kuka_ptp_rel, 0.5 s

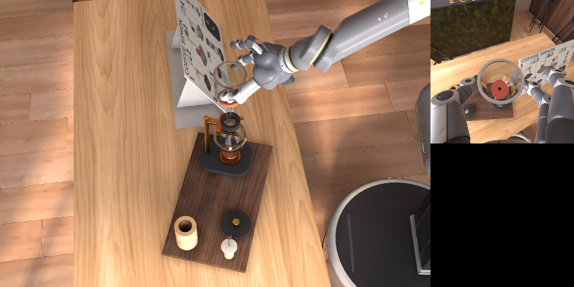R joints 14 5 23 117 127 -27 -9, 677 8 410, 72 -21 -67, -28 -96 -1, 75, tips 0 -54 176, 30 94 176, 0 44 178, -30 95 176. Torso joints 858. Camera 666 989 1648, 3 -54 -84, -100 -4 -1

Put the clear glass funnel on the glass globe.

PTP_REL {A1 -0.31, A2 -0.06, A3 -0.36, A4 0.61, A5 -1.80, A6 -0.72, A7 2.69}
GRIP(60.2)
SET_thumb({thumb_x 0.0, thumb_y -20.6, thumb_z 4.2})
SET_middle({middle_x 0.0, middle_y 28.5, middle_z 9.2})
